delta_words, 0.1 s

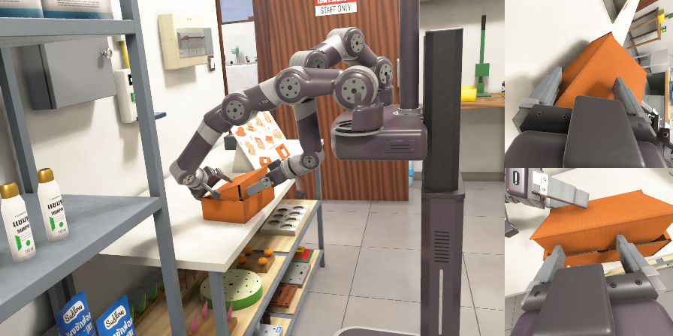R -25 461 1448, -80 46 38, 43 0 90, 94. L -161 474 1489, 36 53 77, 78 -62 7, 93. Base. Camera 1339, -2 27 96, 100 9 0

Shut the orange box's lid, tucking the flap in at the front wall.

R right 4 near 1 tipnear 1 tipright 2 L right 3 down 10 near 1 tipaway 0 close 1 B500500500
